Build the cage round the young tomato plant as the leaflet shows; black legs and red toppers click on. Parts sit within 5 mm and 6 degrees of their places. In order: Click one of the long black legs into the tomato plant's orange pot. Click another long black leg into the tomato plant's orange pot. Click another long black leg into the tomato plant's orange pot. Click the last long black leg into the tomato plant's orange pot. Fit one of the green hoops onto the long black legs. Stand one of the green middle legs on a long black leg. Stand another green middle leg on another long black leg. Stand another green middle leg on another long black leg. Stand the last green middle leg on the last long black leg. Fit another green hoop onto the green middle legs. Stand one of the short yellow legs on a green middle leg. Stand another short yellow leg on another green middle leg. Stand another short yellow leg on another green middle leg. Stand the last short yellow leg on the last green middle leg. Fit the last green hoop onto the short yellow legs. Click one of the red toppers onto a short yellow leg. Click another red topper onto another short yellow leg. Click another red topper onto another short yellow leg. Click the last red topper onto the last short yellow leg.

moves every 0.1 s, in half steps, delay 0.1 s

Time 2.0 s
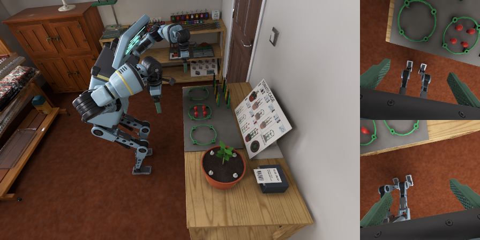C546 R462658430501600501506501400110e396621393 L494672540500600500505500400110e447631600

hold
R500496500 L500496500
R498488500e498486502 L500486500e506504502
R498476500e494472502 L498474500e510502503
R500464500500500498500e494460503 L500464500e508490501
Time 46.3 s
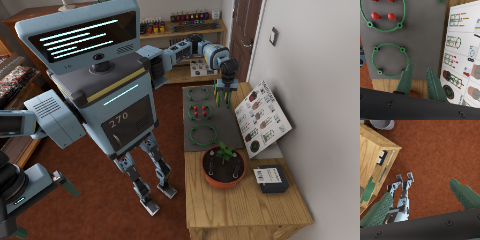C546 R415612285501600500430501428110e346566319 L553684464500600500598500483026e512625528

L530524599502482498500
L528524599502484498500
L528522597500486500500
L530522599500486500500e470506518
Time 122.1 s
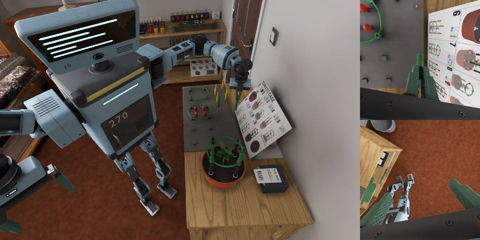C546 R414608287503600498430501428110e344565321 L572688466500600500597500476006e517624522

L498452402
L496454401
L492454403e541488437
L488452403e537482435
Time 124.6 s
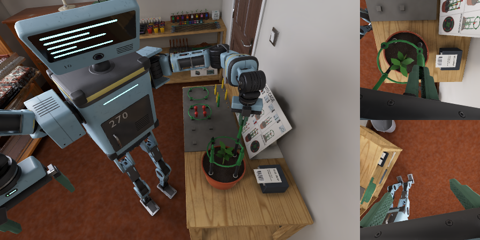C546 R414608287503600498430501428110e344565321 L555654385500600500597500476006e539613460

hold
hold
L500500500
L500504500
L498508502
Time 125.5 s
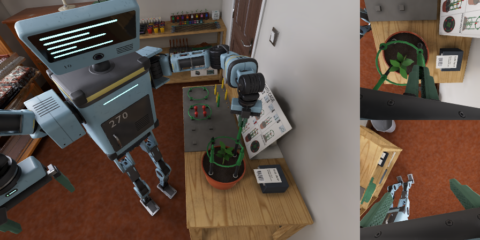C546 R414608287503600498430501428110e344565321 L554656386500600500597500476006e539614461

L500510500
L500510500
L500510500
L500510500
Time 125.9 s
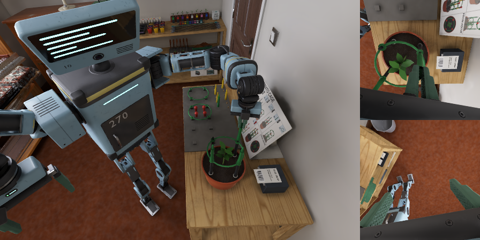C546 R414608287503600498430501428110e344565321 L554659386500600500597500476006e539615461

L500510500
L500508500
L500508500
L500510500
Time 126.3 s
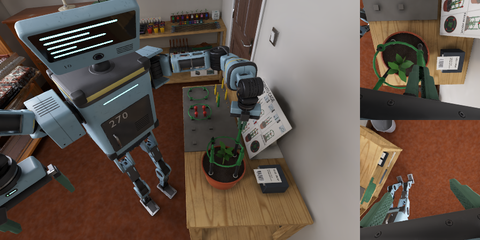C546 R414608287503600498430501428110e344565321 L554661386500600500597500476006e539616461

L500510500
L500510500
hold
hold
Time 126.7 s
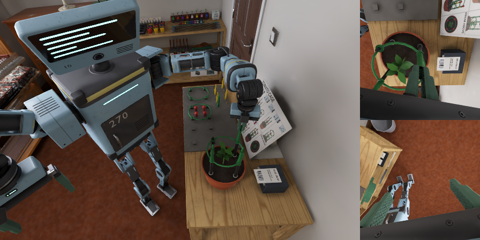C546 R414608287503600498430501428110e344565321 L554663386500600500597500476006e539616461

L500502500
hold
hold
L500502500500500500516
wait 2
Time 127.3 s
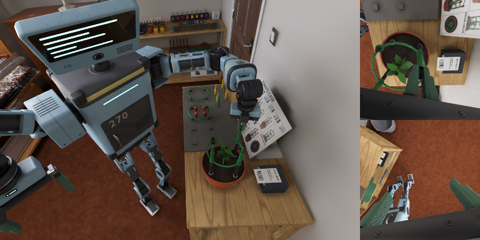C546 R414608287503600498430501428110e344565321 L554663386500600500597500476020e539617462

hold
L500498500
hold
L500498500
L500484500
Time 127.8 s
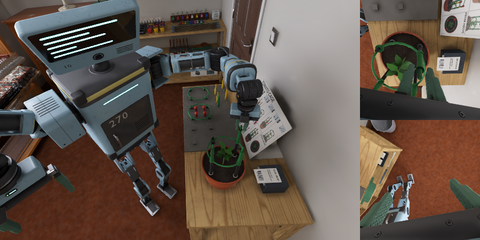C546 R414608287503600498430501428110e344565321 L554663386500600500597500476022e539617462

L500466500
L499450518
L498442544
L498454572
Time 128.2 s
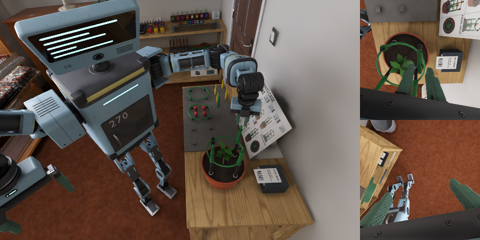C546 R414608287503600498430501428110e344565321 L554655389500600500597500476022e539614462

L496476594500500500504
L498498604e486504597
L497508606
L496518604
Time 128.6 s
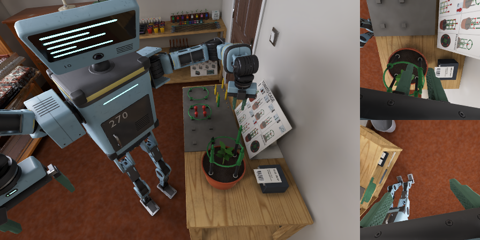C546 R414607287503600498431501428110e344565321 L554650409501600499597499476026e538613480

L494530602
L496534598
L498540598
L496544596
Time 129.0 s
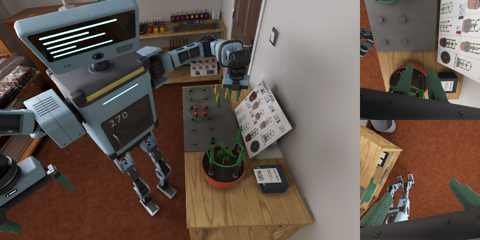C546 R414608287503600498430501428110e344565321 L554657431501600500597499476026e531618501

L496546594
L497550592
L497552592
L497552592
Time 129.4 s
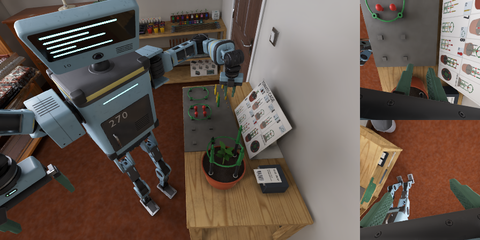C546 R414608287503600498430501428110e344565321 L553667452500600500597499476026e520622519

L499554590
L497556590e440514549
L497554590
L497554588
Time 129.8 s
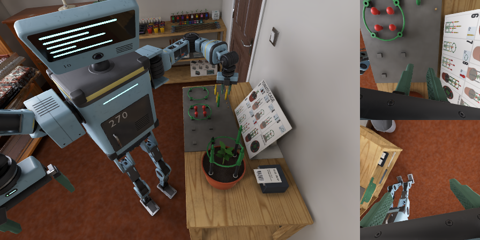C546 R414608287503600498430501428110e344565321 L553679472500600500597500476026e507624532

L497556590
L497554590
L497554590
L497556586e460506519
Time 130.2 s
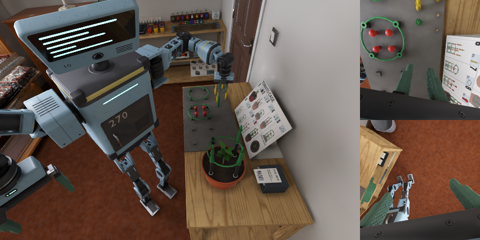C546 R414608287503600498430501428110e344565321 L553693494500600500597500476026e492625541

L497556582e467508513
L498552568e477504508
L498546554e488502505
L499538534e496504502
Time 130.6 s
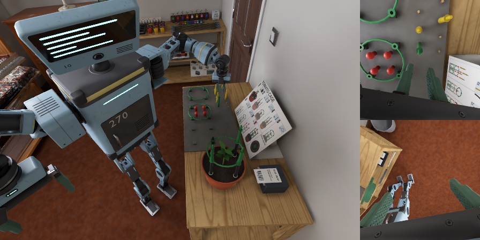C546 R414608287503600498430501428110e344565321 L553704509500600500597500476026e487626543

L501532518
L500522506
L500508502
hold
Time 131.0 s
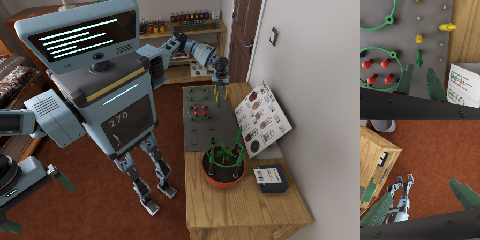C546 R414608287503600498430501428110e344565321 L553709512500600500597500476026e487626543

hold
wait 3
L498496500
L498494500
hold
